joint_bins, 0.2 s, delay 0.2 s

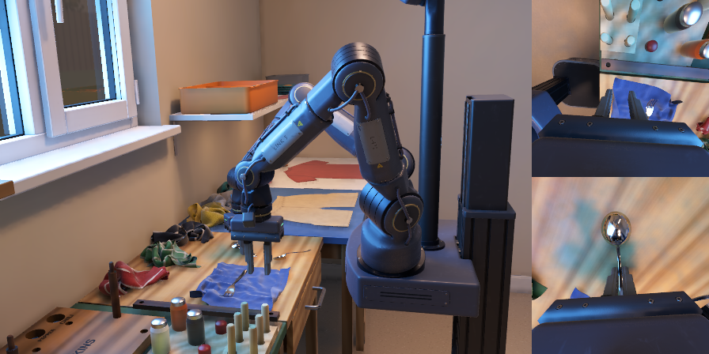R joints -5 55 12 92 -42 48 -84, 497 -84 774, -1 0 -100, -77 -63 1, 7. L joints 35 13 28 123 -35 48 -74, 348 290 882, 0 0 -100, 100 0 0, 28. Torso joints 466. Base. Camera 41 1355 1353, 25 -94 -23, -97 -25 -4

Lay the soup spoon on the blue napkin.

126 121 130 129 131 133 129 10 128 128 128 128 128 128 128 66 128 128 128 128
